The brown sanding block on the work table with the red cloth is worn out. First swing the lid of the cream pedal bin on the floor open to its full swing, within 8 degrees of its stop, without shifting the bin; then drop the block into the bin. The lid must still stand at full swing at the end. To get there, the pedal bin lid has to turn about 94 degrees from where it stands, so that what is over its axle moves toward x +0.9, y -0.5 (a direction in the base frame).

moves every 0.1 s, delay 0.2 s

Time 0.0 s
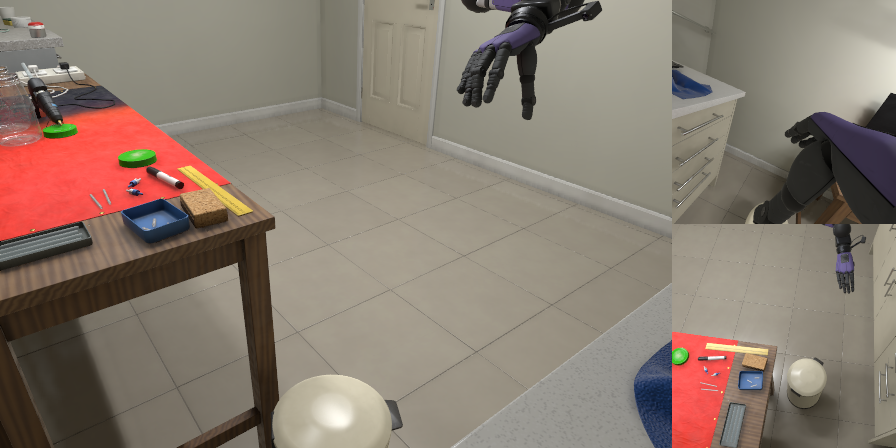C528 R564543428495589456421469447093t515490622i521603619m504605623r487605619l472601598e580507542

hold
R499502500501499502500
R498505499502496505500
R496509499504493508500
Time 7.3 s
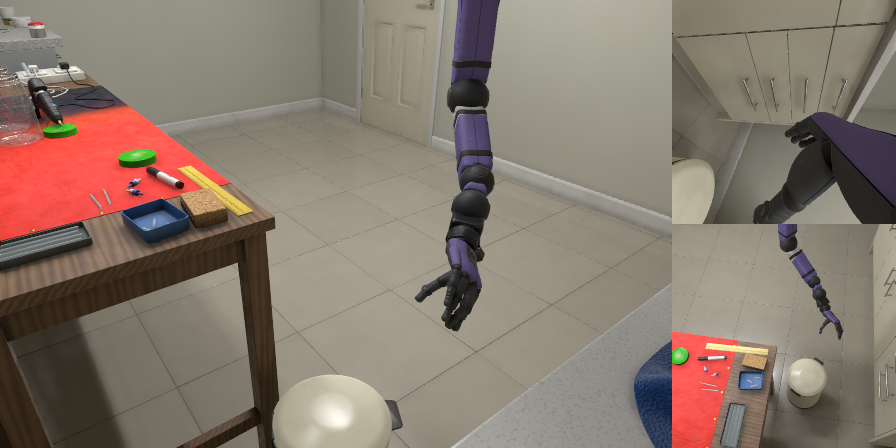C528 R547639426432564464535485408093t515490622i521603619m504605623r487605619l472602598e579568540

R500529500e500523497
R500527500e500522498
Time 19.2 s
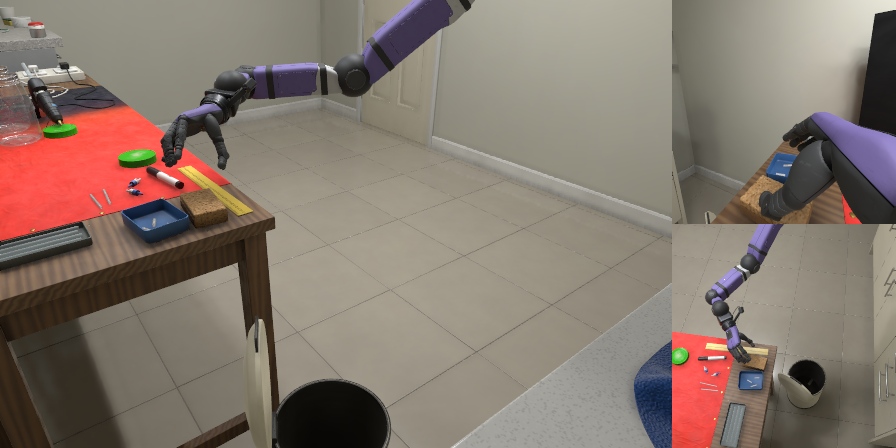C528 R435578462525567430426466442077t515503622i521595622m504596623r488596620l472595602e510553539

R493500511502500496500
Ri500501500
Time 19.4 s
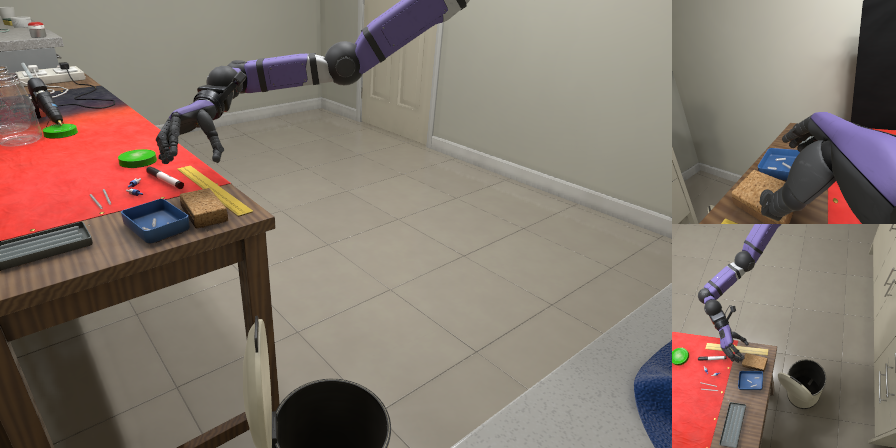C528 R432577467529565430423472442075t515504622i521593622m504594623r488596620l472595602e504547542

hold
hold
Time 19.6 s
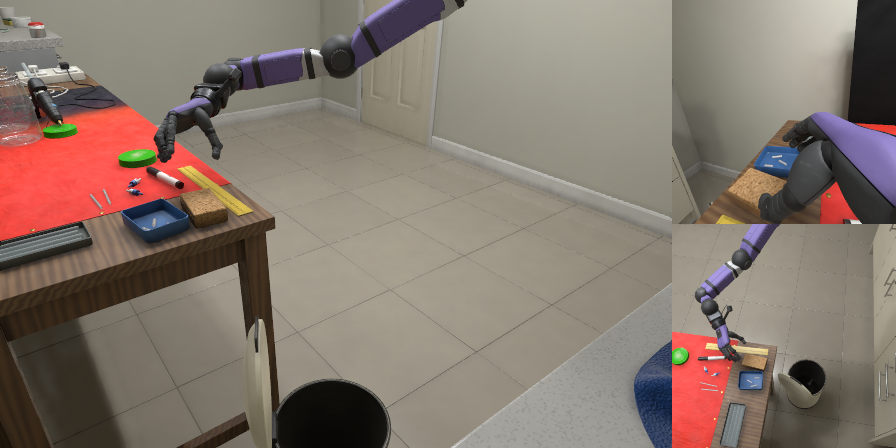C528 R430577469530566431423474442078t515501622i521594622m504595623r488596620l472595602e502543543

hold
R502508495500500499500i500499500r500499500
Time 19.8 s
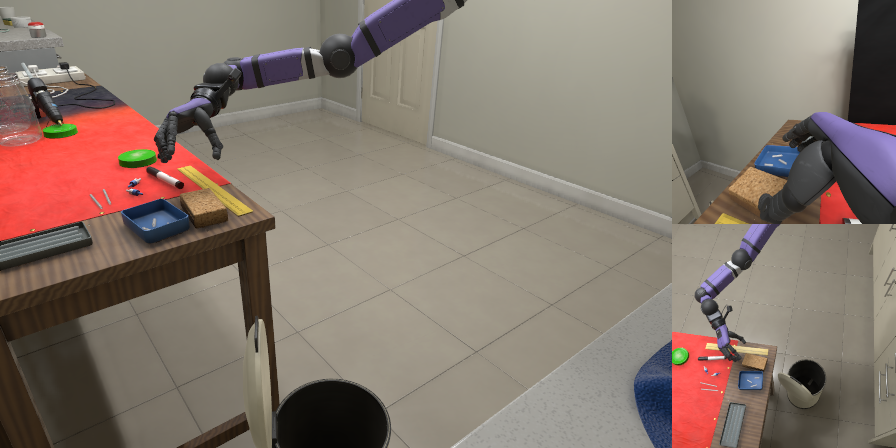C528 R430578469530566431423474442079t515501621i521595622m504595623r488596620l472595602e501543543

R504518491501500498500i500499500r500498500l500499501
R507525486501500497500t500505501i500498500m500498500
R507527486501500497500t500509501i500495501m500497500
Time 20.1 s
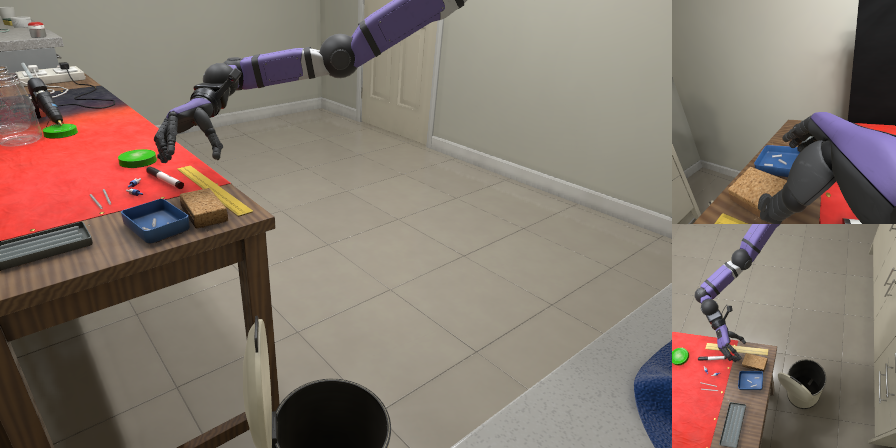C528 R430578469530566431423475442079t515501621i521594622m504595623r488596620l472595602e501543543

R506526487501500498500t500506501i500497501
R505523489501500499500t499500500i500499500m500499500
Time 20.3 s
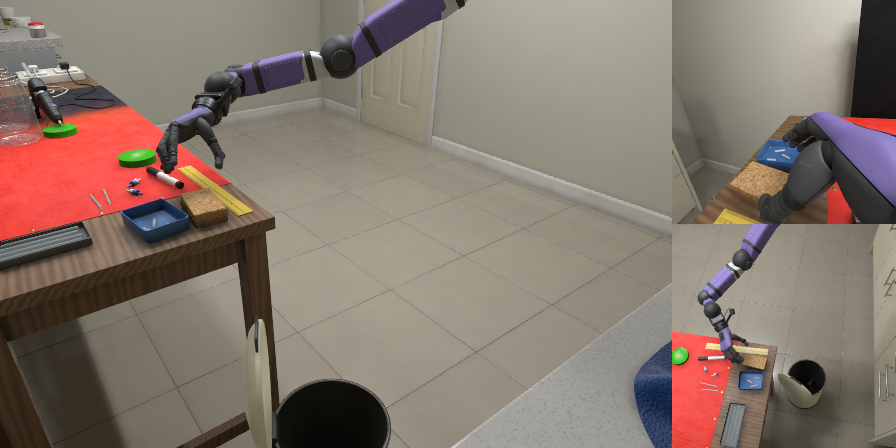C528 R432583466532566432422477441077t515501622i521593622m504594623r488594620l472594602e502543541

R504519492t500495500i500502500m500501500
R503516494
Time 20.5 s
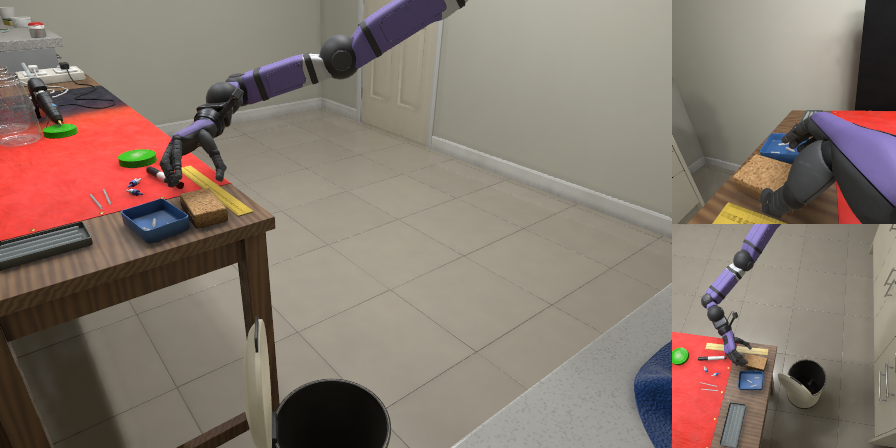C528 R434589464533565432422479441069t515507622i521590622m504592623r488594620l472594602e502543540

R503514495
R502511495i500501500
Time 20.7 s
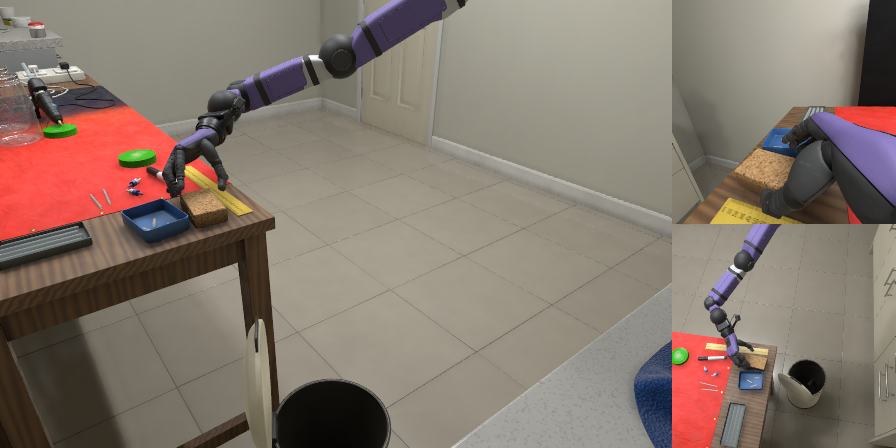C528 R434593462534565432422479441071t515505622i521591622m504592623r488594620l472594602e501543538

R501508497
hold
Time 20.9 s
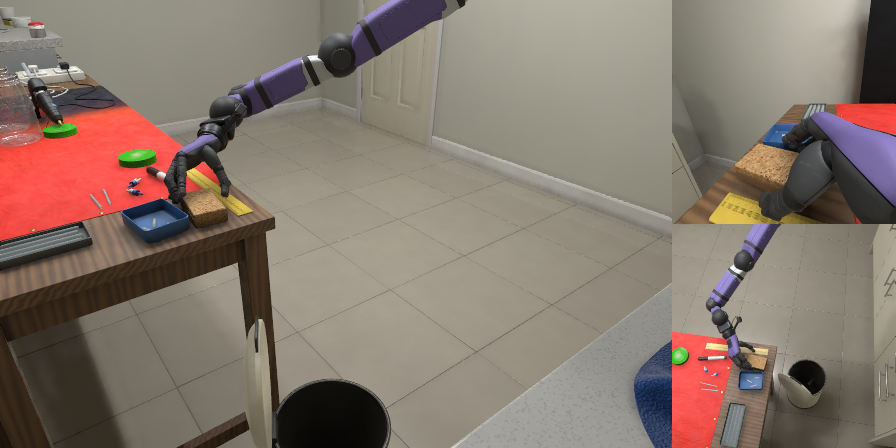C528 R435595461533565432422479441074t515503622i521592622m504593623r488594620l472594602e501542538

hold
Rt500504500i500496501m500496500r500497500l501497501
